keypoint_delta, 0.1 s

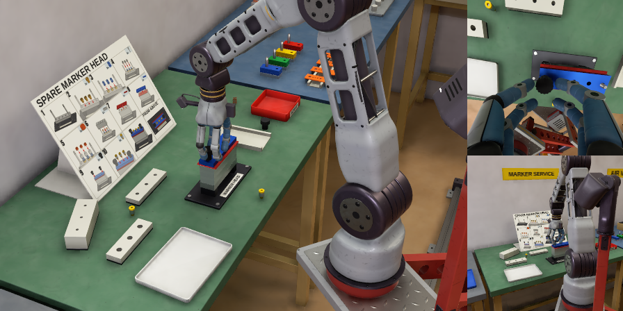R -51 933 1401, 1 100 -1, 29 0 96, 32, tips 19 -24 147, 18 24 147, -18 21 146, -18 -21 146. Base. Camera 1078, 0 56 83, 100 0 0

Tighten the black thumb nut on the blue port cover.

R500500510527500504473500496t500500500i500500500m500502500r500498500 B500500500
